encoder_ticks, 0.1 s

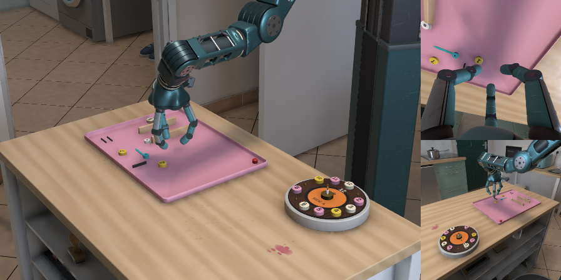R joints -33 38 54 -39 -102 -80, 519 207 90, -1 1 -100, -30 95 1, 41, tips 0 -29 152, 25 15 152, -25 15 152. Torso joints 760. Base. Camera 684 1746 860, -15 -88 -45, -98 18 -2
1672,2479,2666,1607,893,1143,41,0,-29,152,25,15,152,-25,15,152,760,0,0,2048

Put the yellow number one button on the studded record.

1709,2528,2548,1613,926,1212,41,0,-28,152,24,14,152,-26,15,152,760,0,0,2048
